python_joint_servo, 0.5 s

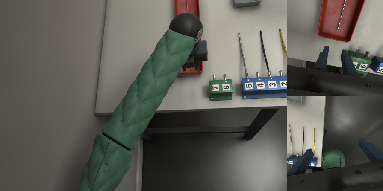R joints 107 43 -93 89 -78 98 -133, 852 -251 1078, 0 0 -100, 0 -100 0, 110. L joints 96 46 -94 98 94 -90 31, 819 240 921, 0 0 -100, -36 -93 0, 30. Torso joints 544. Camera 443 361 1672, 42 8 -91, -33 -92 -23
right.servo_j([1.860, 0.750, -1.620, 1.553, -1.368, 1.717, -2.329])
right.gripper.move(0.110)
left.servo_j([1.677, 0.808, -1.635, 1.710, 1.640, -1.566, 0.536])
left.gripper.move(0.030)
torso.move(0.544)

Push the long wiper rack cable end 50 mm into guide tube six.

right.servo_j([1.862, 0.752, -1.619, 1.556, -1.367, 1.718, -2.327])
left.servo_j([1.622, 0.684, -1.634, 1.518, 1.600, -1.539, 0.459])
